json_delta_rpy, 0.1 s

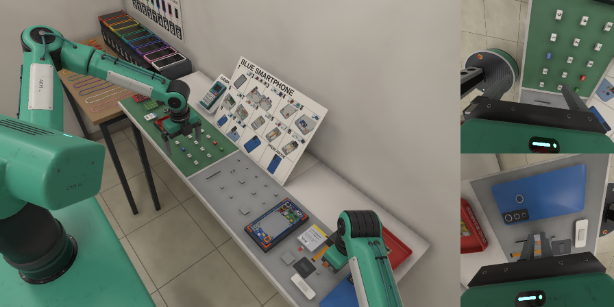R 591 -213 31, 0 1 -100, -100 0 0, 14. L 486 387 86, 0 0 -100, 100 2 0, 110. Base. Camera 138 -329 839, 43 55 -71, 80 -61 1

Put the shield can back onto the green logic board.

{"right": {"position": {"x": 2.5, "y": 13.5, "z": 6.9}, "grip": 0.11}}
